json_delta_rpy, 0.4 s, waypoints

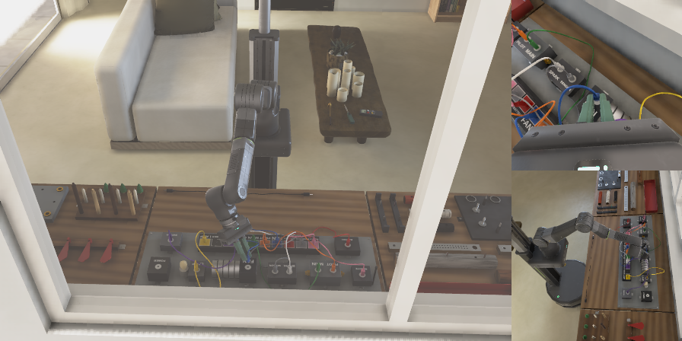R 830 -46 116, 40 40 -82, 71 -71 0, 11. Base. Camera 1991 12 1422, -78 -2 -63, -3 100 0

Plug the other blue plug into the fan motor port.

{"arm": {"position": {"x": -1.3, "y": -0.2, "z": -7.0}, "rotation": {"roll": -0.2, "pitch": 0.1, "yaw": -0.1}, "grip": 0.00}, "base": {"forward": 0.2, "left": 0.0, "turn_left": 0.0}}
